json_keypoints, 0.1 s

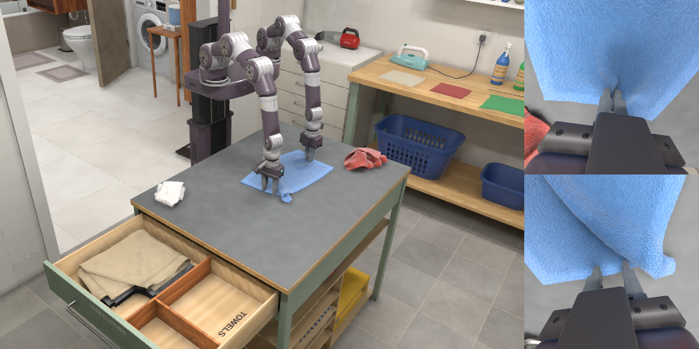R 441 -278 856, -1 0 -100, 99 11 -1, 38. L 421 50 856, 0 0 -100, -100 10 0, 7. Base. Camera 1363 -1584 1911, -51 69 -52, 79 61 4
{"right": {"points": [441.6, -278.6, 975.8, 412.3, -281.4, 856.0, 469.6, -275.1, 855.6]}, "left": {"points": [420.4, 49.4, 976.3, 407.5, 51.3, 856.3, 434.3, 48.6, 856.4]}, "base": [0.0, 0.0, 0.000]}

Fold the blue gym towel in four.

{"right": {"points": [441.8, -277.4, 973.0, 412.3, -280.2, 853.2, 469.7, -273.9, 852.8]}, "left": {"points": [420.5, 49.7, 973.1, 406.8, 51.3, 853.1, 434.2, 48.6, 853.1]}}
